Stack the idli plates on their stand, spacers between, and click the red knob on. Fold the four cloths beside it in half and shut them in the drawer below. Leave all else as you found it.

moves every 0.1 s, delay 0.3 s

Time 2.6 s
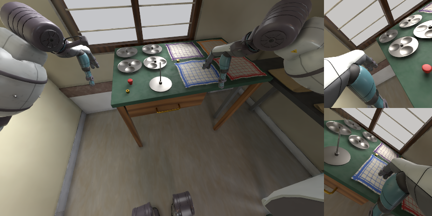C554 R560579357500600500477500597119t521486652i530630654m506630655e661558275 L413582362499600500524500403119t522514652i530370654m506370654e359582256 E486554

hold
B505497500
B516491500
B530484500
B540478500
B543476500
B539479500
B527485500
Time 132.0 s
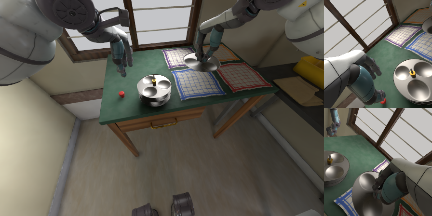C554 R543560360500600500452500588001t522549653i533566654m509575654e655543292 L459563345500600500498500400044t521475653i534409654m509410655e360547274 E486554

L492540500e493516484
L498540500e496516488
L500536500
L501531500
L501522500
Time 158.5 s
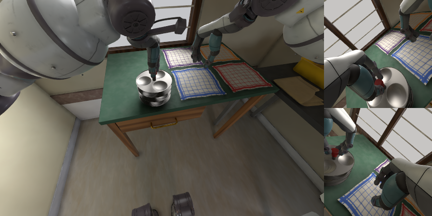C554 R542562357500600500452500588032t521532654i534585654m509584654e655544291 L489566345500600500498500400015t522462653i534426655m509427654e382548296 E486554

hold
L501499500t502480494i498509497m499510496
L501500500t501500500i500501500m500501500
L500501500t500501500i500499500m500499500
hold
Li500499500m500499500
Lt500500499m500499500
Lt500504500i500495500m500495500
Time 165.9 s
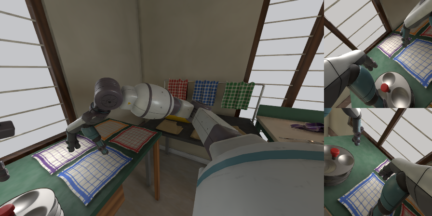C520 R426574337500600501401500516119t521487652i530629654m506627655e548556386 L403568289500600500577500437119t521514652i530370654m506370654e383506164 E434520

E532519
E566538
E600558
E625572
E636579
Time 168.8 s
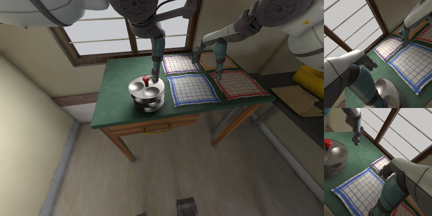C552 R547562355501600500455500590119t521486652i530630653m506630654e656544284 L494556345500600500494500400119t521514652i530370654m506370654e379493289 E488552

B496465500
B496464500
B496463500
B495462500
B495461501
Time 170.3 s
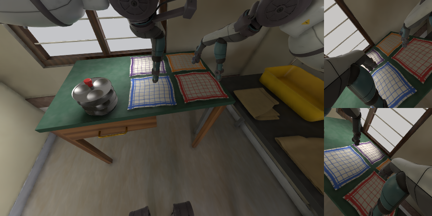C552 R546562355500600500455500590119t521486652i530630653m506630654e655544284 L494556345500600500494500400119t521514652i530370654m506370654e378493289 E488552

B497470500
B497473500
B497476500
B497478500
B498480500
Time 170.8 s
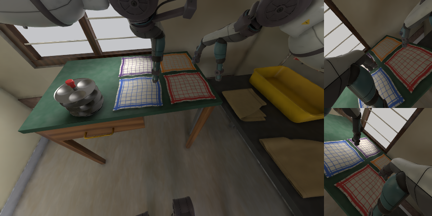C552 R546562355500600500455500590119t521486652i530630653m506630654e655544285 L494556345500600500494500400119t521514652i530370654m506370654e379494289 E488552

B498483500
L500500500 B498487500
B499490500
B499493500
hold
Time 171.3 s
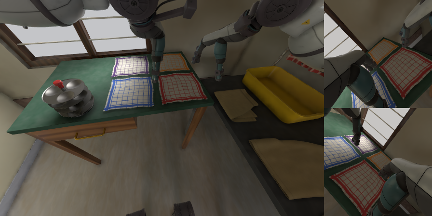C552 R546562355500600500455500590119t521486652i530630653m506630654e656544285 L494556345500600500494500400119t521514652i530370654m506370654e379493289 E488552

hold
hold
hold
hold
hold
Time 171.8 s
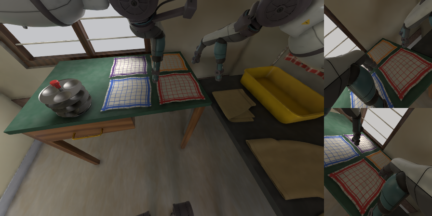C552 R546562355500600500455500590119t521486652i530630653m506630654e657544285 L494556345500600500494500400119t521514652i530370654m506370654e380493289 E488552

hold
hold
hold
hold
hold
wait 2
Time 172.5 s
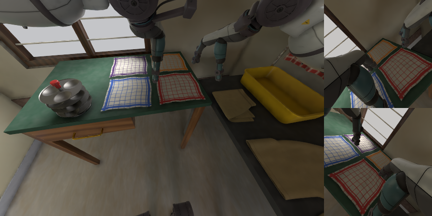C552 R546562355500600500455500590119t521486652i530630653m506630654e657544285 L494556345500600500494500400119t521514652i530370654m506370654e380493289 E488552

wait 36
R500502502t500506501i500496501m500499500 L500503502t500499500i500501500m500501500
R500505505500501500500t500510501i500492501m500495500 L501506505t500496501i500504501m500505500
R500509508500502500500t500511501i500490501m500492500 L501511508500499500500t500493501i500507501m500508500
R500512511500502500500t500510500i500490500m500490500 L502514511t500491501i500509501m500510500
R499514513500502500500t500510500i500490500m500490500 L502517514500499500500t500490500i500510500m500510500
R499514514500503500500t500511500i500490500m500489500 L502518515500499500500t500490500i500510500m500510500
R499515514500503500500t500511500i500490500m500489500 L502518515500499500500t500490500i500510500m499511500e507508508
R500515514500503500500t500511500i500490500m500489500 L502518515501499500500t500489500i500510500m499511500e506507507
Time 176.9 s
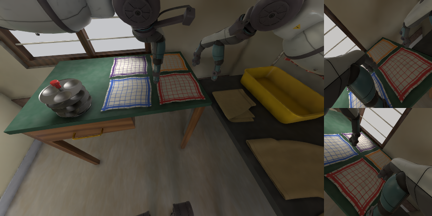C552 R547566358500600500457500590101t521499653i530618655m506622654e656546286 L494560348500600500495500400107t521506653i530379655m506378654e381496291 E488552

R500515514501503500500t500511500i500490500m500490500 L503518514501499500500t500489500i500510500m500511500
R500515514501503500500t500509500i500490500m500490500 L503518514500499500500t500489500i500510500m500510500
R499515514500503500500t500502500i500495500m500490500 L502518515500498500500t500490500i500510500m500510500
R499515514500503500500t500502500i500497500m500495500 L502519514t500497500i500502500m500501500
R500515514501503500500t500498500m499500500 L502519514t501484498i500510498m500506499e507509507
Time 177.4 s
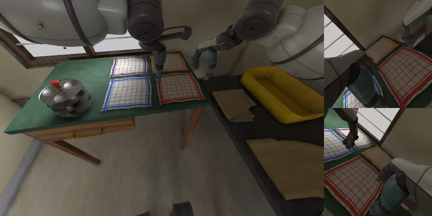C552 R546574366500600500462500593067t521516653i530601655m506605654e654550288 L495570356500600500497500400073t521489653i530396655m506395654e385501295 E488552

R500515513501503500500t500505500i500495500m499500500 L502518514501499500500t500501500i500502500m500503500
R500515512500503500500t500500501i500499500m500499500 L503518514t499500500i500501500
R500516512500503500500t500502500i500499500 L502519513500498499500t499504501
R499517511500503500500i500502500m500498500 L501519513
R499518510 L502520511500499500500e506511506
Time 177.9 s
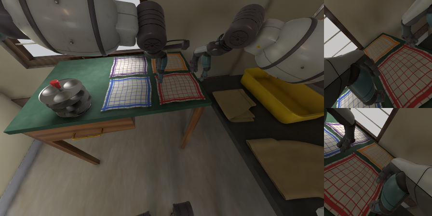C552 R546582373500600500468500595055t521520653i530594655m505597654e651554291 L497580364500600500499500400047t522474653i530408654m506406654e388507300 E488552

R500519507 L502521508e507510506
R500519504 L501522506e503511504
R500518502 L500521503e502511503
R500514501 L500516501
R500511500 L500512500
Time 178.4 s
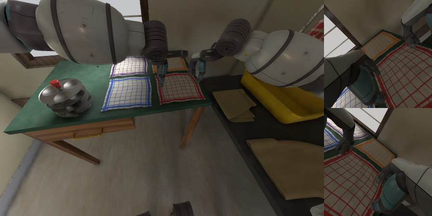C552 R546591379501600499471501596052t521522653i530594655m506595654e649557293 L498590370500600499501499400052t521478653i530406654m506406654e392513303 E488552

R500507500 L500509500
R500503500 L500504500
hold
hold
R500500500 L500500500
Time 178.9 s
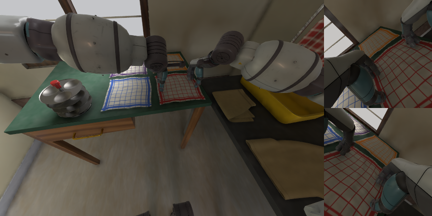C552 R546599379501600500471501596052t521522653i530594655m506595654e649560292 L498599371500600500501500400052t521478653i530406654m506406654e392519304 E488552

R500502500 L500501500
R500503500 L500503500
R500503500 L500504500
R500503500 L500503500
R500504500 L500503500
R500504500 L500503500
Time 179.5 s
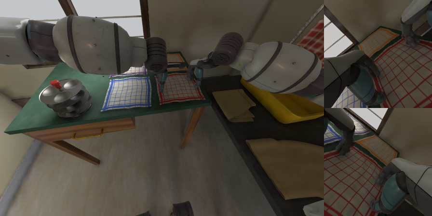C552 R546600379501600500471500596052t521522653i530594655m506595654e649560292 L498600371500600500501500400052t521478653i530406654m506406654e392519305 E488552

R500503500 L500504500
R500503500 L500503500
L500502500
hold
hold
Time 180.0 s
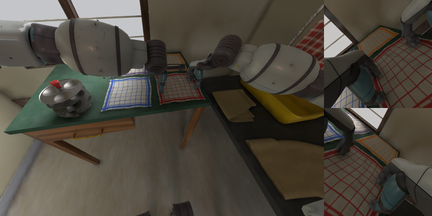C552 R546601379501600500471500596052t521522653i530594655m506595654e649561291 L498602371500600500501500400052t521478653i530406654m506406654e392520305 E488552

hold
R500502500 L500501500
R500503500 L500502500
R500504500 L500504500
R500504500500500500500
hold
Ri501500500
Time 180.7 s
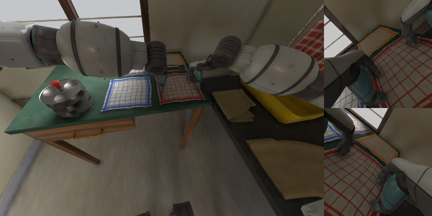C552 R546602380500600500471500596052t521522653i529594655m506595654e649561291 L498603371500600500501500400052t521478653i530406654m506406654e392521305 E488552

hold
Rt500499500i501499500 Lt501500499
R500504500
L500503500t501500500
Li501500500
hold
L500504500
Rt499499501i500499500 Li500499501
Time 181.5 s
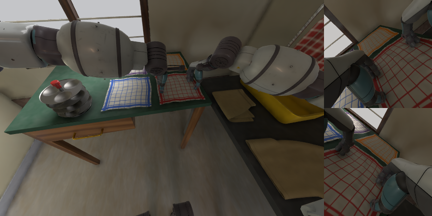C552 R546602380500600501471499596052t522522653i530595655m506595654e650561291 L498603371500600500501500400052t522478653i530406654m506406654e392521305 E488552

hold
Lm501499501
Rt500498500 L500504500500500500500t499500500i500499500
Rt500497500
L500504500501500500500m499500500
R500504501499500500500i500501500
Rt500497500
R500505500 L500505501t500501501
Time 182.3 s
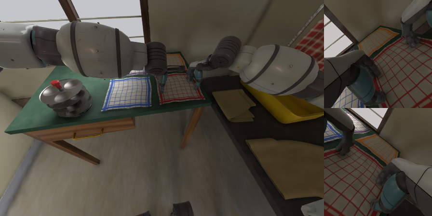C552 R546602380500600500471500596051t521523653i530594655m506594654e649561292 L498603371500600501501501400052t522478653i530406655m506405655e392521305 E488552

Rt501500500
Rt500501500 Lm501500500
hold
Rt501501500m501500501 Lt501502500
hold
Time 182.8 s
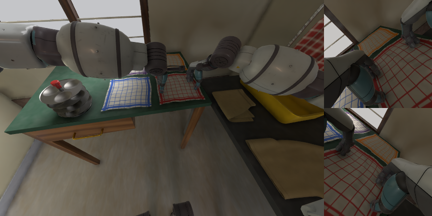C552 R546602380500600500471500596053t521521653i530594654m505594654e649561292 L498602371500600501501501400051t521478654i530405655m505406655e392522305 E488552

Rt500503500i500499501m500499501 Lt501498500i500503500m500502500
Rt500506500i500496500m500495500 Lt501495500i500506500m500505500
R500504500i500495500 L500504501500500500500i500506500m500505500
R500504500499500500500t500505500i500494500m500494500 Li500506500m500505500
Rt500505500i500495500m500500499 Lt500495500i500506500m500506500
R500505500t500505500i500494500m500502500 Lt501494500i500507500
Rt500505500i500493500 L499503500t501493500i500507500m500506500
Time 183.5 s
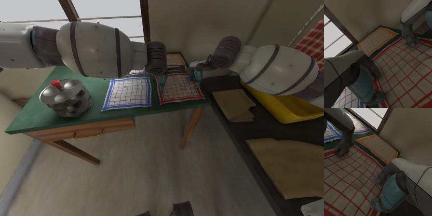C552 R546602380500600500471500596046t521525654i530591655m506592655e649561292 L498602371501600500501500400046t521477654i530411655m506410655e392522305 E488552

Rt500506499i500492499 Lt501492500i500507500m500506500
R501504500t500505500i500491499 L499504501t501492499i500508499m500506499
Rt500505500i500496499 Lt500491499i500509499m500506500
Li500508499m500505500
R500505500t500504500 Lt500492499m500505500
